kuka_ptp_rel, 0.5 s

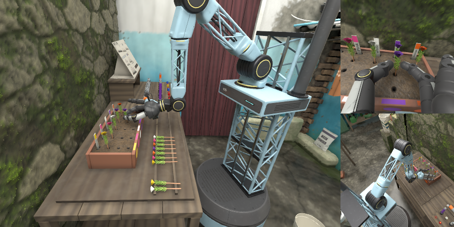R joints -2 51 -5 133 14 -75 91, 742 -96 125, 91 -27 -30, -27 -96 7, 17, tips 0 -22 176, 30 115 165, 0 18 178, -30 117 164. Torso joints 549. Camera 812 753 553, -31 -84 -44, -94 33 4

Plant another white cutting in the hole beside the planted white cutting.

PTP_REL {A1 -0.23, A2 -0.77, A3 0.25, A4 1.78, A5 0.35, A6 -1.03, A7 0.05}
GRIP(20.6)
SET_index({index_x 0.0, index_y 5.8, index_z -6.0})
SET_ring({ring_x 0.0, ring_y 4.9, ring_z -3.9})
